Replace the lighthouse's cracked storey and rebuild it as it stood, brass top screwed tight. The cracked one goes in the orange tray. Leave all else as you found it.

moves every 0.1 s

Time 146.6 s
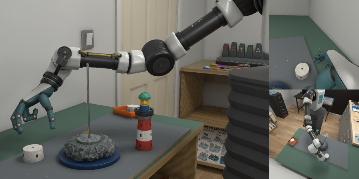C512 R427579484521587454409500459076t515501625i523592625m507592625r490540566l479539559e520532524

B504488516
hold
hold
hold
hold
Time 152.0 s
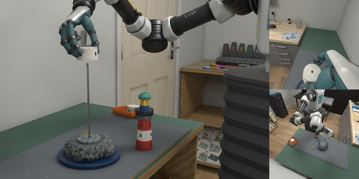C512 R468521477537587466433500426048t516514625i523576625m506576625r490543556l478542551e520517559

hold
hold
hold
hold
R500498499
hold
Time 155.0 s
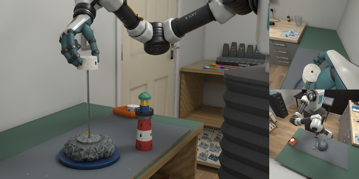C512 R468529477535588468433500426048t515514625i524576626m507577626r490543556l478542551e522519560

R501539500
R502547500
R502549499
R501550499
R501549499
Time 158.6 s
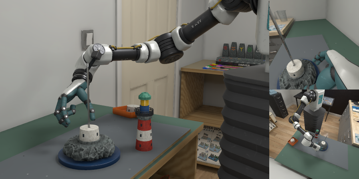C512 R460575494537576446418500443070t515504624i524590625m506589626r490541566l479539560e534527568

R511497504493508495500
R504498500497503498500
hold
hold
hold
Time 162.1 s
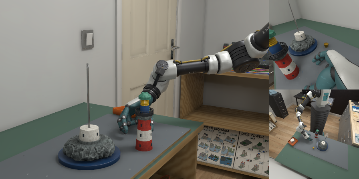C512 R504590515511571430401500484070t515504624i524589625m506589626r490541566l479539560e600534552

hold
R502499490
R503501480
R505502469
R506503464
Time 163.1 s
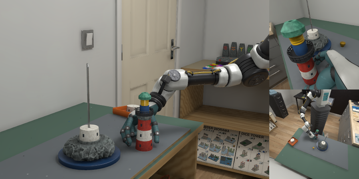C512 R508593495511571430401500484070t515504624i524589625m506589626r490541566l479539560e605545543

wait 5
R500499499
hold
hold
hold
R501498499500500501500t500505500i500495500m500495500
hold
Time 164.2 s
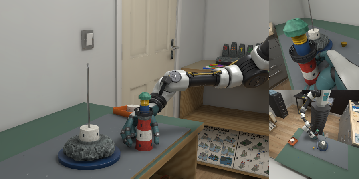C512 R508593494511571430401500484066t515506625i524587625m506587626r490541566l479539560e605546542

R501499499i500495500m500495500
Rt500504500i500495500m500495500
Rt500504500i500495500m500495500
Rt500504500i500495500m500495500
Rt500504500i500495500m500495500
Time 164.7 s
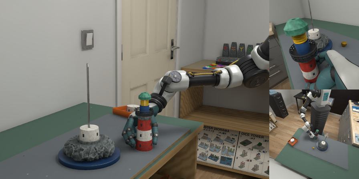C512 R508593494511571430401500484052t515512624i524579625m506579626r490541566l479539560e605546542

Rt500504500i500495500m500494500
Rt500504500i500495500m500494500
Rt500499500i500495500m500494500
Rt500500499i500499500m500499499
Rt500502500m500499499r500500499l500500499
hold
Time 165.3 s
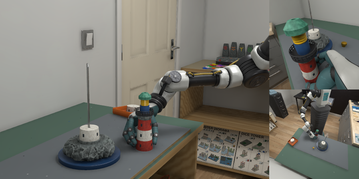C512 R508593494511571430401500484047t515513624i524575626m506575625r490541566l478539559e605546542

Rr500500498
R501498499t500502500l501501499
hold
Rt500504500i500498500m500498500
Rt500510499i499495499m500495499r500500499l500500499
Rt501517498i499492499m500492498r500500497l500500498
Rt501521496i499490498m500490497
Rm500490497r500500497l501500498
R500494499t502522496i499489498m500488497r500500497l501501498
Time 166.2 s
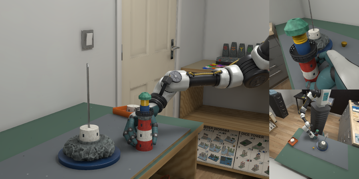C512 R508593494511571430401500484044t515515624i524574625m506575625r490541561l479540556e606546542

R500488499l501501498
R500478499r500501497l500500498
R499468499l500500498
R497457498
R496450497r500501498l500501498
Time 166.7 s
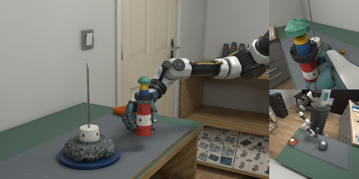C512 R507578494511571430401500484043t515515624i524573625m506574625r490541558l479540553e605540548

R495446496
R493447496
R491447495r499501499l500501499
R488446494
R486448492
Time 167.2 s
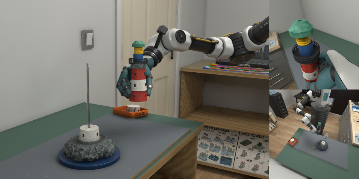C512 R502551492511571430401500484043t515515624i524572625m506574625r490543556l478542551e598527557

R483449491
R479451490
R475453489
R470458487
R465463485
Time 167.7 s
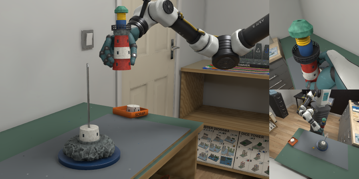C512 R489528487511571430401500484043t515515624i524572625m506574625r489543556l478542551e581530545

R461471483500500499500
R459478482
R463487483
R470496486
R480501492
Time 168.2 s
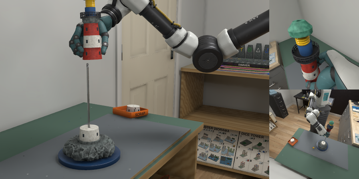C512 R470522479513570430401501483043t515515624i524572625m506574625r489543556l478542551e560528519

R489501495
R496500498
hold
R501498500
hold
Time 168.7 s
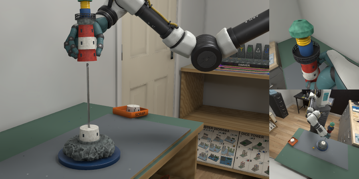C512 R467523478512571430401501484043t515515624i524572625m506574625r489543556l478542551e558527515

hold
R501497501501500501500
R500497504503500502500
R499496507504500502500
R498496508505500502500
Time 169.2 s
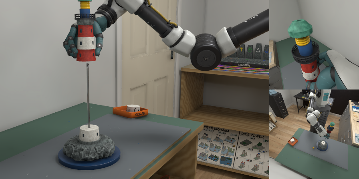C512 R467523480510574433401499484043t515515624i524572625m506574625r489543556l478542551e558526515

R498496509505500502500t504522496m499489497
R498496509505500502500
R498496509505500503500
R499497508505500503500
R499500507504500502500
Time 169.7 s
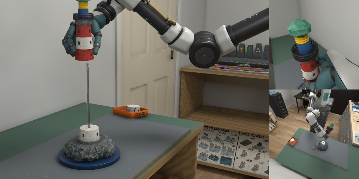C512 R465522486507580440401497484043t517515624i524572625m506574625r489543556l478542551e556524516

R500502505503500501500t501522496
R501506502502500501500
R501509500
R502511498
R502510498
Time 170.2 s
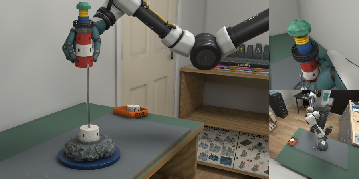C512 R464528486506581442401496484043t516515624i524572625m506574625r489543556l478542551e557526516

R502510498
R502510499
R502511499
R502510499t500522496
R502508499
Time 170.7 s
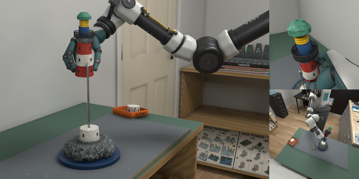C512 R464534486506581442401496484043t515515624i524572625m506574625r489543556l478542551e559528516

R502505499
hold
R502499499
hold
hold
hold
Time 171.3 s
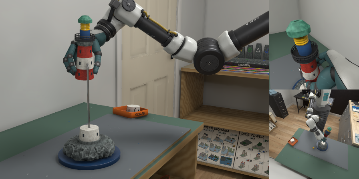C512 R465536486506581442401496484043t515515624i524572625m506574625r489543556l478542551e560529516

hold
R502497499
R503496499
hold
R502497500
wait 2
R501498498
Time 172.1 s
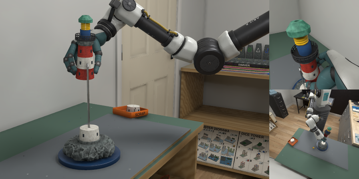C512 R465536486506581442401496484043t515515624i524572625m506574625r489543556l478542551e560529516

R501498497
R501498496
hold
R502497498
hold
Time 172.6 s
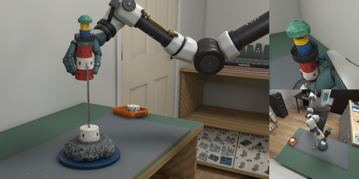C512 R465536485506581442401496484043t515515624i524572625m506574625r489543556l478542551e560530515

R503498498
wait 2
R502497498
hold
R502497498
R502497498
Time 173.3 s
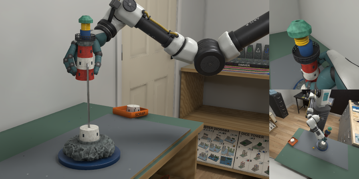C512 R465536485506581442401496484043t514515624i524572625m506574626r489543556l478542551e560530515

R502497498
hold
hold
hold
R501498501
R500498504
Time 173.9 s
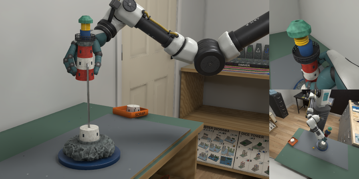C512 R465536485506581442401496484043t514515624i524572625m506574626r489543556l478542551e560530515

R499497507t503522496
R497497511
R497499514
R501502516
R506506515499500500500
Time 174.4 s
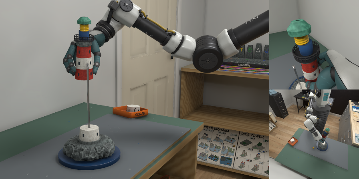C512 R464537492506581442401496484043t515515624i524572625m506574626r489543556l478542551e560528518

R512510513
R518513510
R524518507499500500500
R529521505498500499500
R532524503498500499500
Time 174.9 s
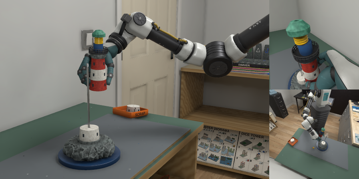C512 R474547496507580440401496484043t515515624i524572625m506574626r489543556l478542551e571534530

R533524501498500499500
R535526499
R534525498498500499500
R533526497
R533527496498499499500
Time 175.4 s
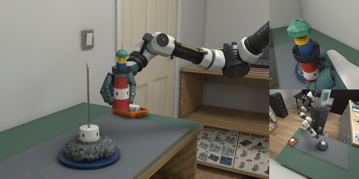C512 R492562495508578438401497484043t515515624i524572625m506574626r489543556l478542551e589538543

R532527496
R531528497498500499500
R528528497498500499500
R524528497
R517526497499500500500
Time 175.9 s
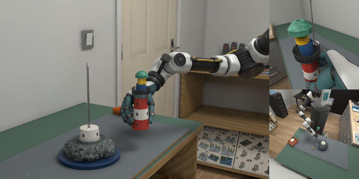C512 R506577494509576436401498484043t515515624i524572625m506574626r489543556l478542551e603539549

R510524498499500500500
R504522499
R501520499
R500513499
R501508499
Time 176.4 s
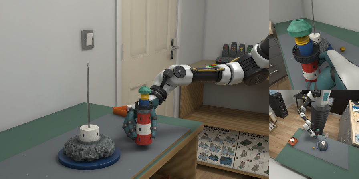C512 R507588494509575435401498484043t515515624i524572625m506574626r489543556l478542551e606544544

hold
Rt501522496
hold
R500498499
hold
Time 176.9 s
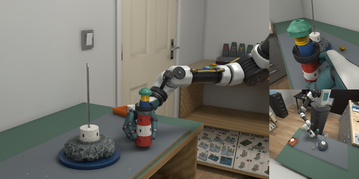C512 R507589494509575435401498484043t515515624i524572625m506574626r489543556l478542551e606545544

R500500499
R501503499
R501504499501500501500
R501504499
R501503499
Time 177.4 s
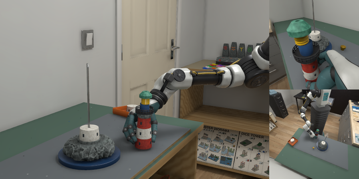C512 R507591494508576435401497484043t515515624i524572625m506574626r489543556l478542551e607546543

R500502499
R500501499
hold
R501499499
hold
hold
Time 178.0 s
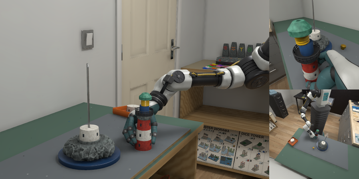C512 R507592494508576435401497484043t515515624i524572625m506574626r489543556l478542551e606547542

hold
hold
R500499499
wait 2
R500500499t501516497i499493498m500492498
Rt500506500i500498500m500497500
Rt500499500i500501500m500501500
Rt500497500i500503500m500503500
Rt500495500i500505500m500505500
Rt500487499i500517499m500517499r500499502l501498502
